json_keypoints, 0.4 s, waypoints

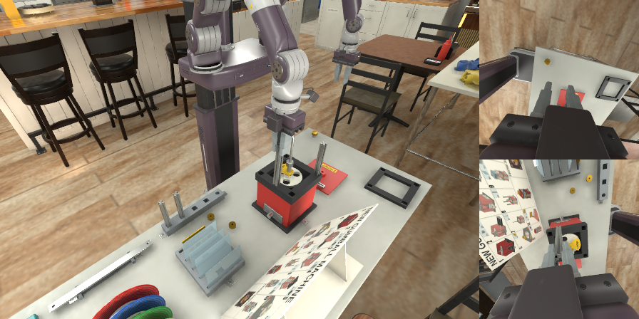R 507 -292 350, -1 0 -100, -100 2 1, 15. L 354 312 321, 0 0 -100, 100 4 0, 30. Base. Camera 835 -742 772, -57 52 -64, 69 73 -2
{"right": {"points": [507.7, -291.1, 470.4, 524.6, -292.0, 350.3, 489.3, -291.2, 350.5]}, "left": {"points": [353.8, 311.8, 440.7, 379.1, 313.3, 320.8, 329.2, 311.0, 320.7]}, "base": [0.0, 0.0, 0.000]}

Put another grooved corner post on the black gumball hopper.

{"right": {"points": [546.9, -262.8, 463.3, 557.2, -263.0, 343.3, 536.8, -262.7, 343.3]}, "left": {"points": [353.9, 312.1, 440.7, 379.0, 313.5, 320.7, 329.1, 311.2, 320.6]}, "base": [0.1, -0.1, 0.000]}
